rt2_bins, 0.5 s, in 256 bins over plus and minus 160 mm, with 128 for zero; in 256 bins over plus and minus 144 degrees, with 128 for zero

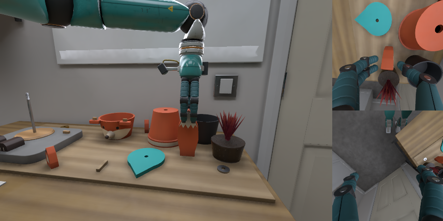R 418 -135 407, 0 0 -100, 0 100 0, 126, tips 0 -75 146, 12 74 147, -12 74 147. L 493 310 125, -5 -3 -100, 80 59 -6, 41, tips 0 30 146, 12 -29 147, -12 -29 147. Base. Head 46 13. Camera 173 67 226, 68 70 -22, 72 -70 0

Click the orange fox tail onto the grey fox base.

0 128 128 128 128 128 128 0 128 128 128 128 128 128 128 128 128 128 128 100 128 128 128 194 128 123 127 128 132 128 128 132 128 128 128 128 128 128
